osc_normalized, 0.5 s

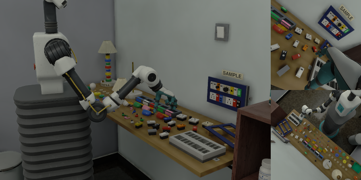R 523 -241 168, 0 0 -100, 97 23 0, 96, tips 15 -12 123, 24 105 124, 6 106 125, -10 40 67, -22 39 60. Base. Camera -27 -1608 682, 27 93 -27, 96 -28 -1

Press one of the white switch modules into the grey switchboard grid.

[0.001, 0.003, -0.406, 0.000, 0.000, 0.000, -0.35, 0.001, 0.106, 0.008, -0.001, -0.119, 0.006, 0.000, -0.126, 0.000, 0.000, 0.000, 0.000, 0.000, 0.000, 0.000, 0.000, 0.000, 0.000]
